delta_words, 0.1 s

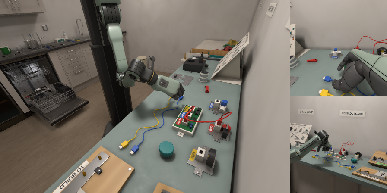R 146 382 600, 41 77 50, 78 0 -63, 21, tips 19 28 148, 20 85 150, 8 52 89, -13 48 79. Base. Camera 459, -3 56 83, 100 6 0

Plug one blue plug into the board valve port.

R right 3 down 16 away 4 ccw 2 close 1t500500500i500499500m500500500r500500500 B500500500
